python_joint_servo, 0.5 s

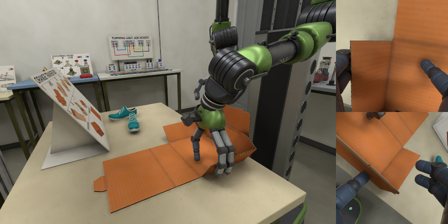R joints -40 -15 110 10 -73 78, 404 -15 911, 64 -12 -76, 49 -70 52, 66, tips 0 -42 142, 12 41 142, -12 41 142. L joints -10 12 68 28 -73 80, 549 118 812, 20 20 -96, -15 -96 -24, 85, tips 0 52 145, 12 -49 146, -12 -51 147. Torso joints 758. Base. Camera 843 360 1086, -55 -77 -34, -80 59 -5
right.servo_j([-0.701, -0.265, 1.915, 0.172, -1.272, 1.366])
right.gripper.move(0.066)
right.move_thumb(0.000, -0.042, 0.142)
right.move_index(0.012, 0.041, 0.142)
right.move_middle(-0.012, 0.041, 0.142)
left.servo_j([-0.182, 0.201, 1.191, 0.482, -1.273, 1.402])
left.gripper.move(0.085)
left.move_thumb(0.000, 0.052, 0.145)
left.move_index(0.012, -0.049, 0.146)
left.move_middle(-0.012, -0.051, 0.147)
torso.move(0.758)
base.move(0.000, 0.000, 0.000)

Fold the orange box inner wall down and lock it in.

right.servo_j([-0.457, -0.352, 1.937, 0.556, -1.155, 1.211])
right.gripper.move(0.092)
right.move_thumb(0.000, -0.057, 0.148)
right.move_index(0.012, 0.052, 0.147)
right.move_middle(-0.012, 0.052, 0.147)
left.servo_j([-0.190, 0.206, 1.165, 0.458, -1.254, 1.408])
left.gripper.move(0.083)
left.move_thumb(0.000, 0.052, 0.146)
left.move_index(0.012, -0.047, 0.147)
left.move_middle(-0.012, -0.049, 0.147)
